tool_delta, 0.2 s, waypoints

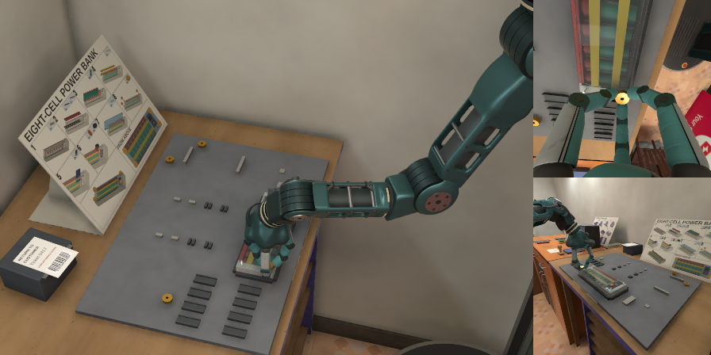R 1 1208 1018, 1 100 -1, 80 -1 -60, 18, tips 0 -17 153, 15 9 153, -15 9 152. Base. Camera 1267, 0 68 73, 100 0 0

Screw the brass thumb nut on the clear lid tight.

R500500501501500562483t500511494i484491492m513493494 B500500500
